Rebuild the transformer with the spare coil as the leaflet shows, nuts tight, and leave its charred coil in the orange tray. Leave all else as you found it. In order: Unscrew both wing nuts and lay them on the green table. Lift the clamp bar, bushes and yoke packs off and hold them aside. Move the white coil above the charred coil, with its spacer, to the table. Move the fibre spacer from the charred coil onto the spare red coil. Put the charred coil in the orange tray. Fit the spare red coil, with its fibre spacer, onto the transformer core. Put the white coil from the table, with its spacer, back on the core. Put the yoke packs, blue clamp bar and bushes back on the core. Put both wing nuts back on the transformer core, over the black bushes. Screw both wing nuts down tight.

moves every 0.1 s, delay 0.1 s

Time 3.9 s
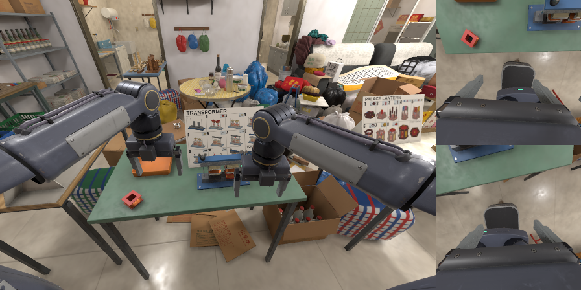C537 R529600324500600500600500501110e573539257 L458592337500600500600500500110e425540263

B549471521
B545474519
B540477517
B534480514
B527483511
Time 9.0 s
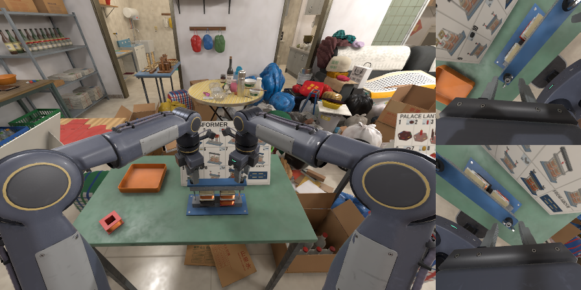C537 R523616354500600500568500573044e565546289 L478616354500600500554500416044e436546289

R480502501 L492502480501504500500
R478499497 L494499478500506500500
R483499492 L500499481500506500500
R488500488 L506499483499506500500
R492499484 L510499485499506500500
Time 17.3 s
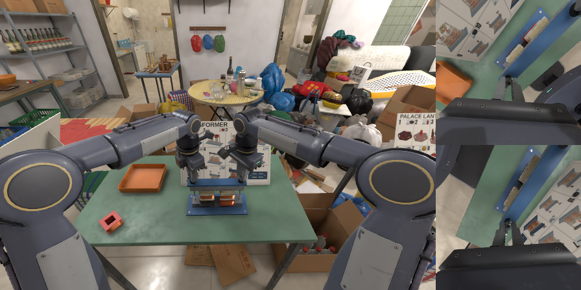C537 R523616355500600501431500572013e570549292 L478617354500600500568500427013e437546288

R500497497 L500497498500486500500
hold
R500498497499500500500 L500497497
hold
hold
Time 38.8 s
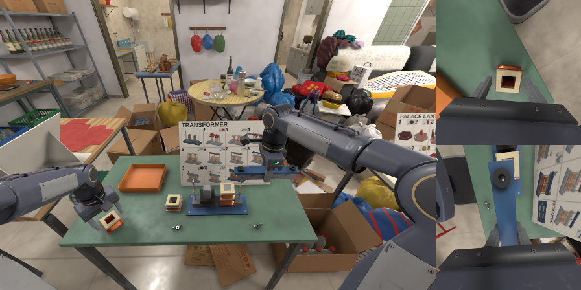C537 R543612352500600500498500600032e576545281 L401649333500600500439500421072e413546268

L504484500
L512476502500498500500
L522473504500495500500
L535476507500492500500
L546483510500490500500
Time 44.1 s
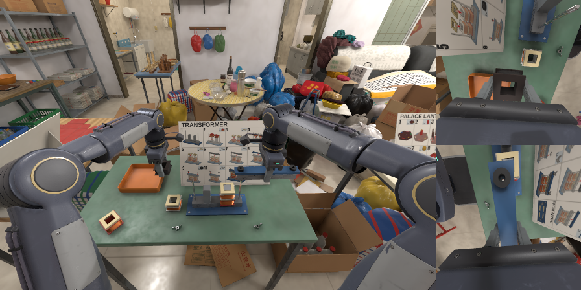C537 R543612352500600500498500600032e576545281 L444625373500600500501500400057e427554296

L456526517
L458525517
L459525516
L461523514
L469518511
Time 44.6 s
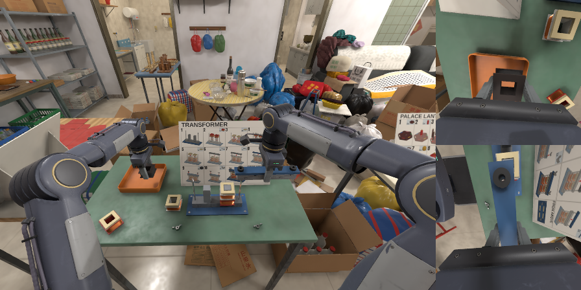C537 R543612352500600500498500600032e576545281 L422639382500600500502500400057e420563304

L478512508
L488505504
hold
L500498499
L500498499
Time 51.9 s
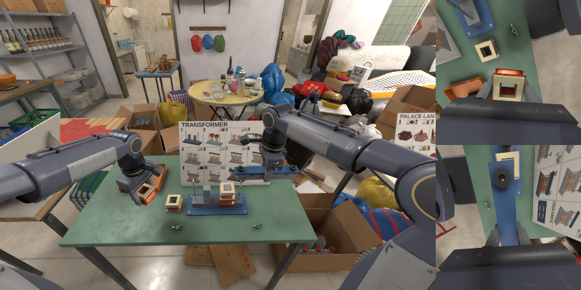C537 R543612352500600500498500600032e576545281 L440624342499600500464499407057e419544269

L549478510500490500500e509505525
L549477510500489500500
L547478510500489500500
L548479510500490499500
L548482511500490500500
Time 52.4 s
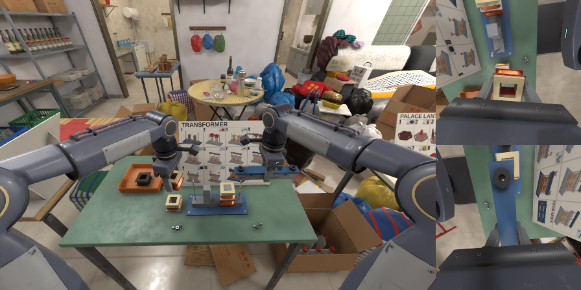C537 R543612352500600500498500600032e576545281 L465613348499600500483500401057e425546281

L547485511501490500500
L541496509501491500500
L532510506500493499500
L521525504500495499500
L513535502
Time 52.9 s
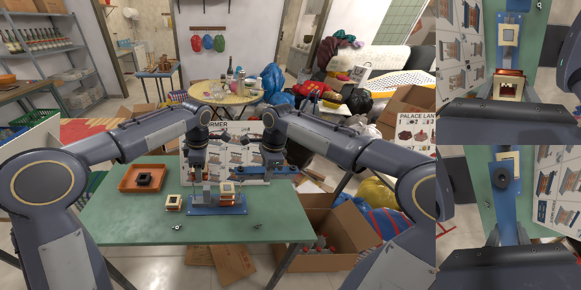C537 R543612352500600500498500600032e576545281 L487610353499600500499500400057e436549293

L505534500
L501526499
L499513498
L499504498
hold
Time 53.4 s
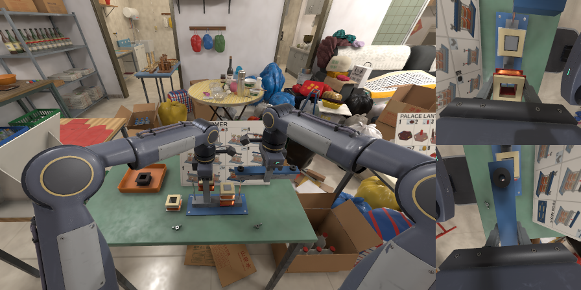C537 R543612352500600500498500600032e576545281 L491625354500600500501500400057e438551297

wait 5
L499499499
hold
hold
L499498498
hold
hold
L499504499500499500500
L499510499
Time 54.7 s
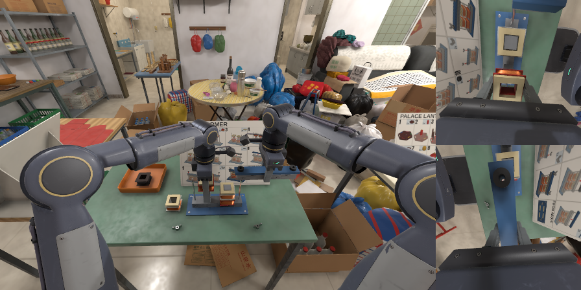C537 R543612352500600500498500600032e576545281 L491625353500600500501500400057e438551297

L499513499
L500514499
L500519499
L499525498
L499529498
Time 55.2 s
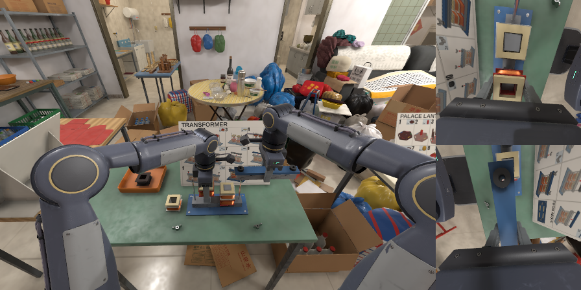C537 R543612352500600500498500600032e576545281 L491634354500600500502500400057e438553299

L499529498
L500525498
L499518498
L499510499
L499504499500500500519
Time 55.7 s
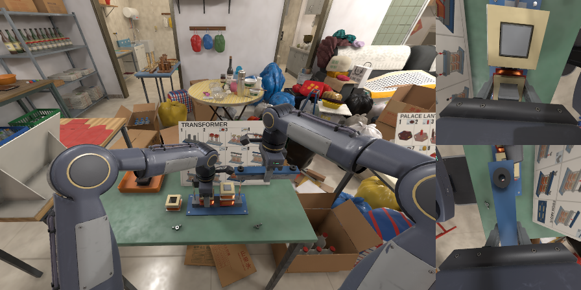C537 R543612352500600500498500600032e576545281 L490647353500600500502500400057e439556303

L500501499
L500500499
hold
hold
hold
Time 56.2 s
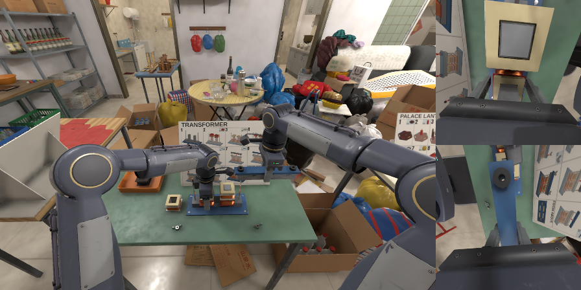C537 R543612352500600500498500600032e576545281 L491648354500600500502500400076e439556304

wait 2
L499493498
L499484498
L498471499
L494462499
L485462499
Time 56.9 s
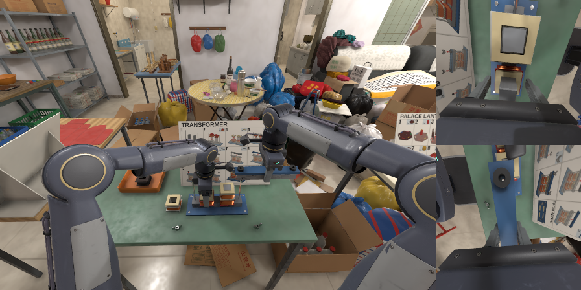C537 R543612352500600500498500600032e576545281 L490640353500600500502500400076e438554302

L476469498
L464482498
L454494498500501500500
L449504498
L448511498
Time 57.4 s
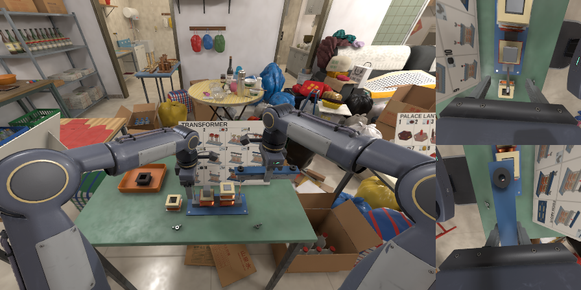C537 R543612352500600500498500600032e576545281 L473630353500600500501500400076e430550293

L457519498
L464525498
L479526498500501500500
L490523499
L498513499
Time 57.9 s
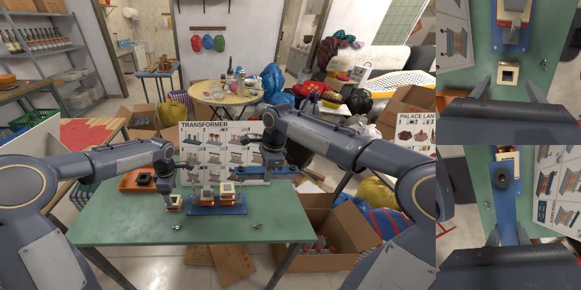C537 R543612352500600500498500600032e576545281 L456641353500600500500500400076e422550289

L499505499
hold
hold
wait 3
L500505499
L500512499
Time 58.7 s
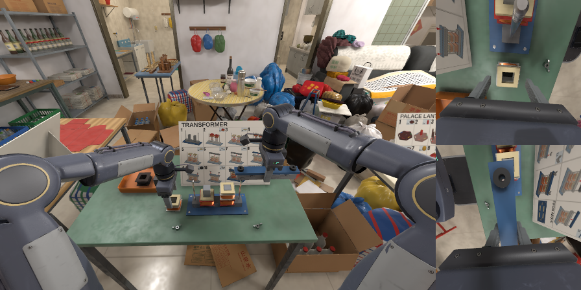C537 R543612352500600500498500600032e576545281 L455644353500600500500500400076e422551290

L500521499
L500525500
L500523500
L500516499501499500469
L500508498
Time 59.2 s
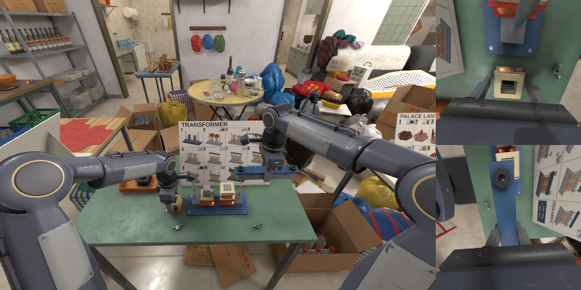C537 R543612352500600500498500600032e576545281 L455655353500600500500500400076e422554295

L500503499
hold
hold
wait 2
L500493499
L500484499
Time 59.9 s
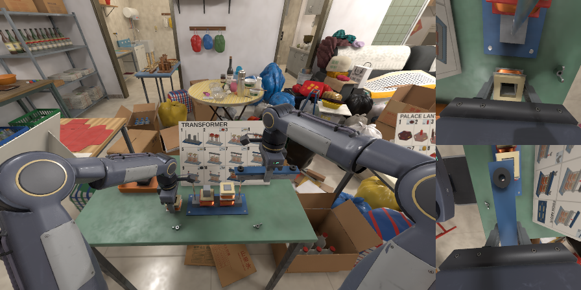C537 R543612352500600500498500600032e576545281 L455656353500600500501500400057e422555296

L500471499
L500460499
L502452499
L504447499
L508446499
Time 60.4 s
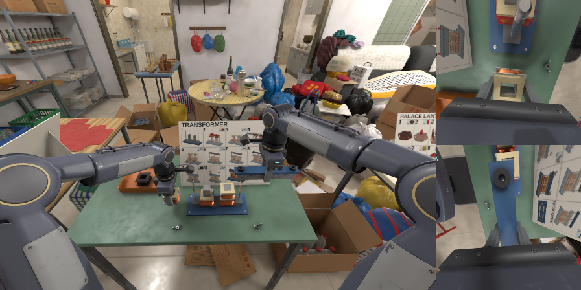C537 R543611352500600500498500600032e576545281 L456641353500600501501501400057e422550289

L513448499
L521450500
L527453500e509499505
L534459500
L540466500
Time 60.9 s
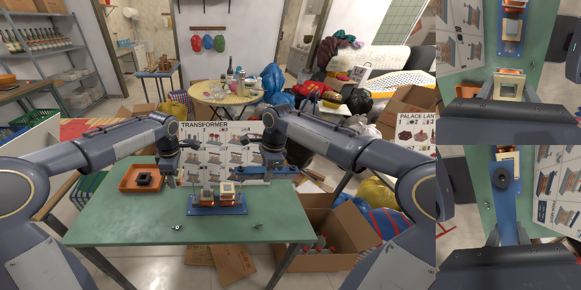C537 R543612352500600500498500600032e576545281 L464615353500600500501500400057e426547285

L544476499
L543486499
L537502499
L529518500500499500500
L519533499
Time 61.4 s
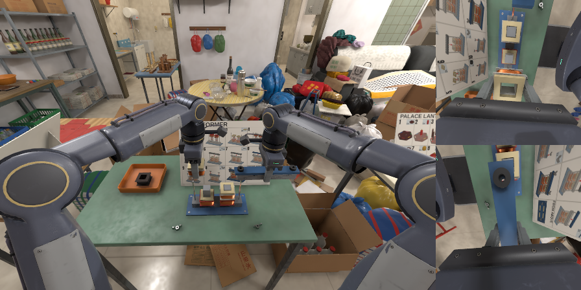C537 R543612352500600500498500600032e576545281 L485606354500600500501500400057e435548292

L510540499
L504536499
L501526499
L500513499
L499503498
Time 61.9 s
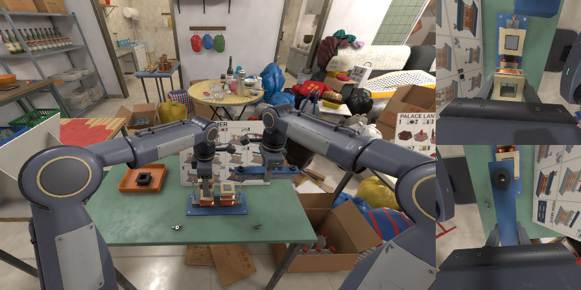C537 R543612352500600500498500600032e576545281 L491624354500600500502500400057e438551297

L499499499
hold
hold
hold
hold
L499503499
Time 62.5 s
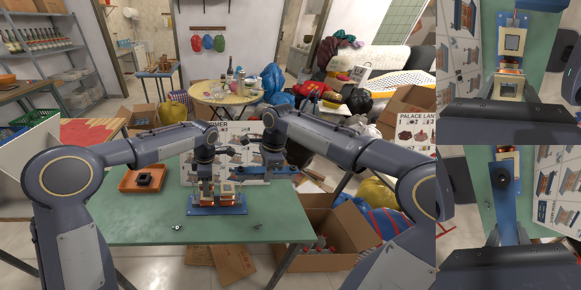C537 R543612352500600500498500600032e576545281 L490625354500600500502500400057e438551297

L499508499500501500500
L499512499
L499512499
L499515499
L500518499
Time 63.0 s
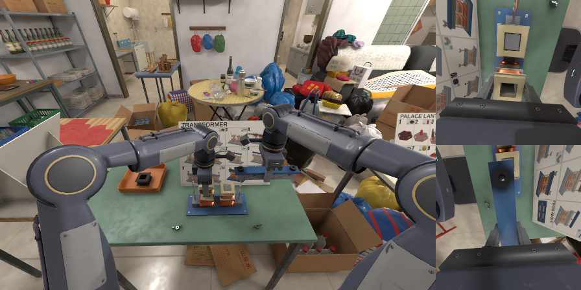C537 R543612352500600500498500600032e576545281 L490630354500600500501500400057e438552298

L500517498
L500513498
L499507499
L499504499500500500519
L499501499
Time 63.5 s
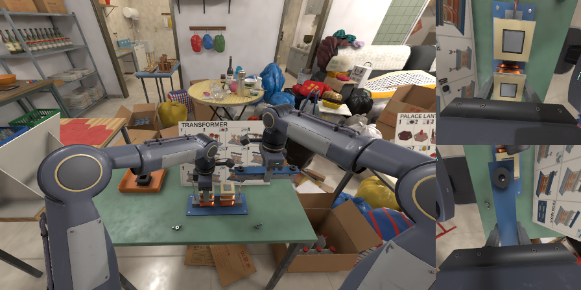C537 R543612352500600500498500600032e576545281 L490638354500600500501500400057e438554301

L500500499
hold
hold
L499500499
hold
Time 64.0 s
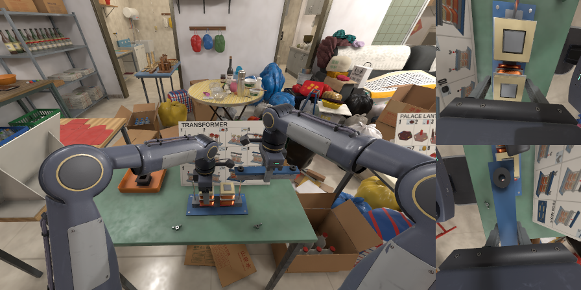C537 R543612352500600500498500600032e576545281 L490639354500600500501500400076e438554301

hold
hold
L500491499
L500482498
L499468498
R498494499 L497459496500499500500
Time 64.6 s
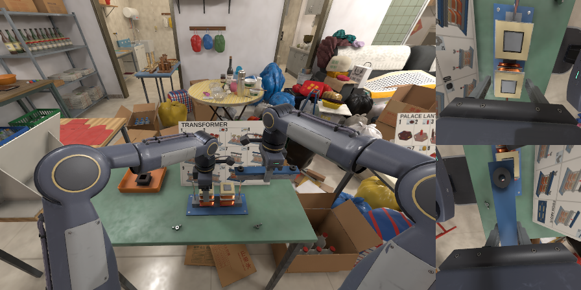C537 R543612352500600500498500600032e576545281 L490634354500600500501500400076e438553300

R493494499 L492450492500498500500
R486494499 L487450486500497500500
R474494500 L480461480500495500500
R464495501 L473475473500492500468
R453495501 L466492467500490500500
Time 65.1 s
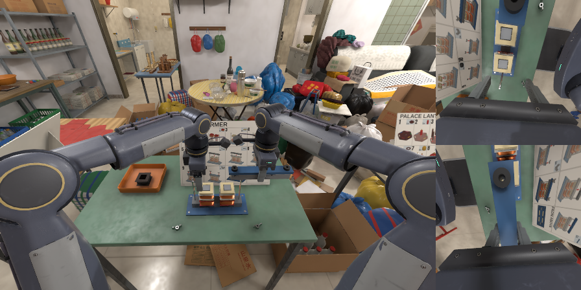C537 R536612352500600500499500600032e574546283 L484612348500600500507500400076e434547290

R447496501 L463507463500490500500
R444495501 L465522465499491500500
R447496501 L470532470499492500500
R454495501 L477542477500494500500
R464496501 L484548483500495500500
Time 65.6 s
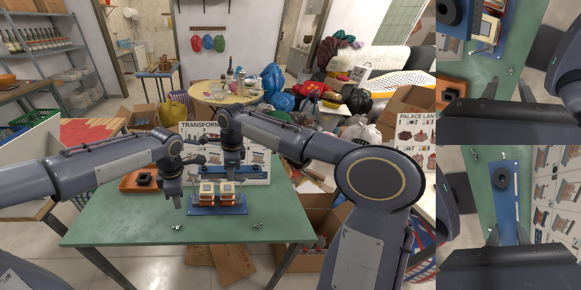C537 R509612354501600500499500600032e562549294 L467621332500600500523500403044e425542270

R477498500 L490551489
R487500499 L495550493
R496498499 L499540496
L500529498
L501515499
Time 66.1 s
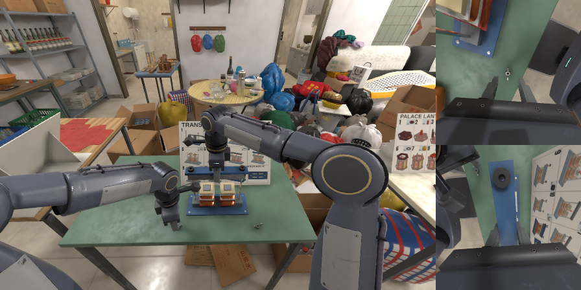C537 R500614354500600500498500600032e555551298 L464645328500600500526500404044e424543274

hold
hold
L500499499
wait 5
L501500499
hold
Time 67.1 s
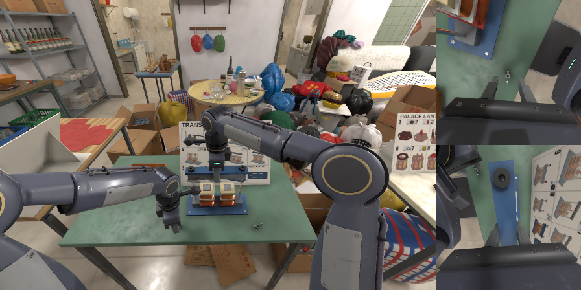C537 R500614354500600500498500600032e555551298 L464648328500600500526500403044e424544277

L501499499
hold
hold
R501498499
R502502499
R502506499
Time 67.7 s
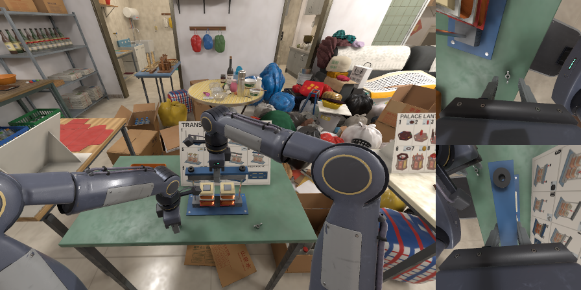C537 R500615354500600500498500600032e555551298 L464648328500600500526500403044e424544277

R501506499
R500506498
R500504498
R500501499
hold
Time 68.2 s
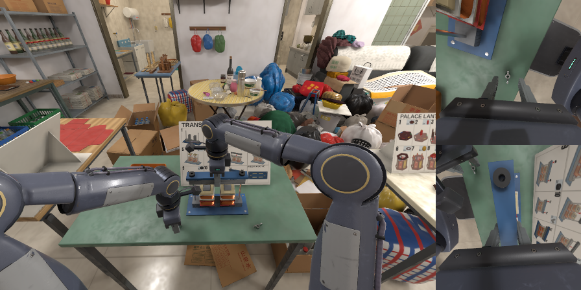C537 R500621354500600500498500600032e556551299 L464648328500600500526500403044e424544277

R501495499
hold
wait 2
R500499499
R500504499
R501508499
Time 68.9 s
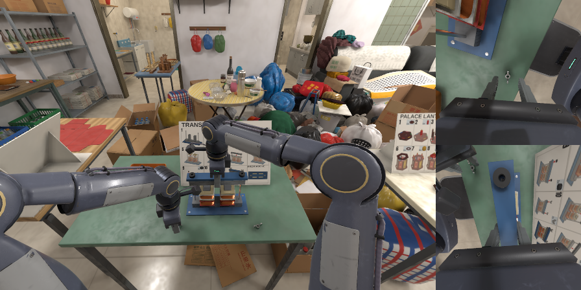C537 R501622354500600500498500600032e556552300 L464648328500600500526500403044e424544277

R501509499
R500508498
R500506498
R500502499
R501498499
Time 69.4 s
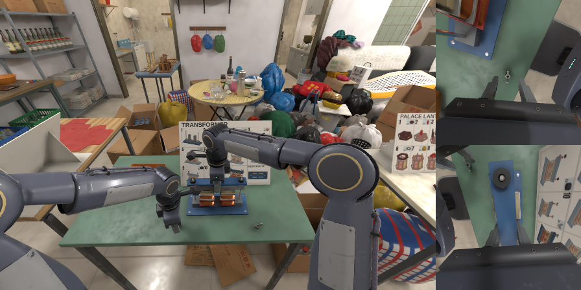C537 R500629354500600500498500600032e556553301 L464648328500600500526500403044e424544277

hold
hold
R500501499500500500518
hold
hold
R501500499 L500500500500499500500
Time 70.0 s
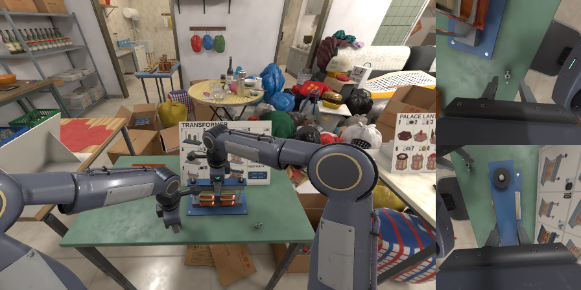C537 R500630354500600500499500600039e556553302 L464648328500600500526500403044e424544277

hold
R501497499
R501492499
R500484499
R500473498
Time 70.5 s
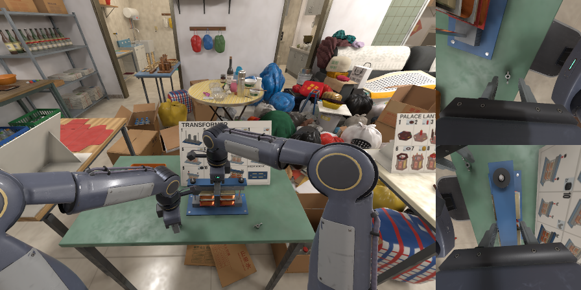C537 R501628354500600500499500600050e556553301 L464648328500600500527500404044e424544278

R501464498
R505459496500499500500
R511462493500497500500
R518472488500495500500
R526487483500494500494
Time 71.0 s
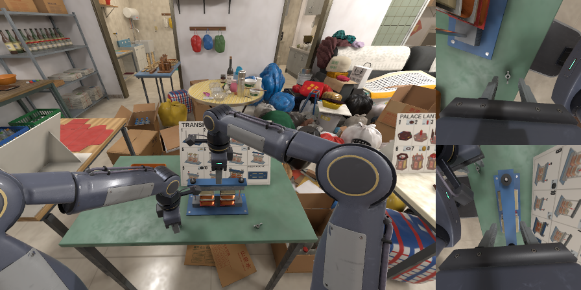C537 R502611353500600500497500600050e557550297 L464648328500600500527500404044e424544277

R533504478500493500500
R538515475500492500500
R539521474500491500500
R539523474500491500500
R538526475500491500500
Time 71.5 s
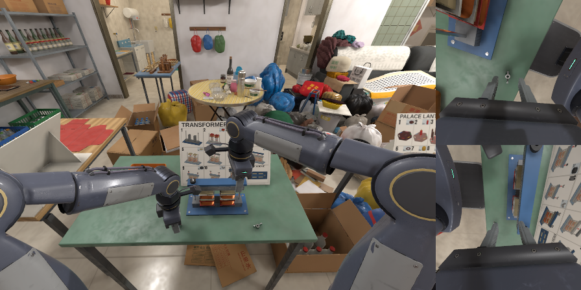C537 R519614342500600500483500599044e570544284 L464648328500600500527500404044e424544278

R536530476500492500500
R531536479499493500500
R525541483499494499500
R516544489500496499500
R509544493500498500500
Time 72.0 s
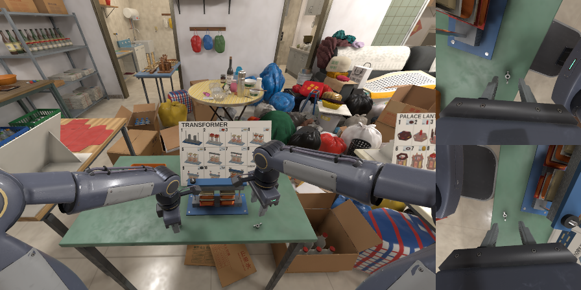C537 R536631332500600500470500595044e578543273 L464648328500600500527500404044e424544278

R504537496
R502527499
R500513499
R500505499
hold
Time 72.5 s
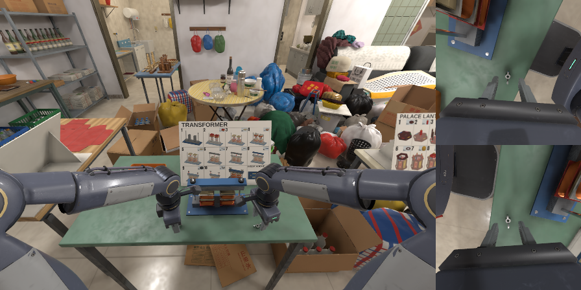C537 R539648330500600499468500595044e578545279 L464648328500600500527500404044e424544278

hold
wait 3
R499507499 L500507499500499500500
R499514499 L500514500500498500500
R499519499 L500518500500497500500
R500517499501500500460 L500517500501498500460
